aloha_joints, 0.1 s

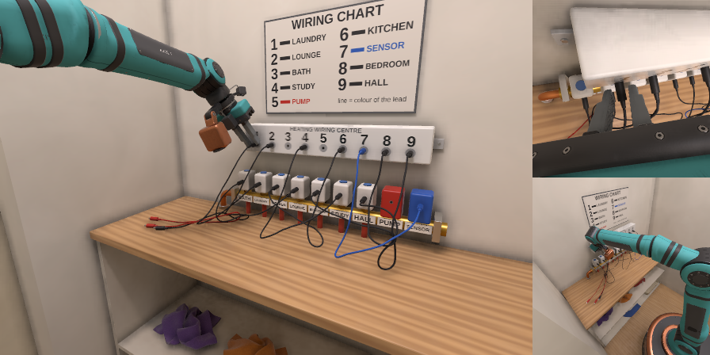R joints -3 11 85 -28 60 -167, 865 -45 255, 43 -38 -82, -10 -92 38, 22. Camera 80 -456 366, 88 41 -25, 42 -91 -2
[-0.057, 0.188, 1.490, -0.485, 1.051, -2.918, 0.20]

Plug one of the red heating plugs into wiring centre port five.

[-0.080, 0.172, 1.480, -0.500, 1.100, -2.862, 0.20]
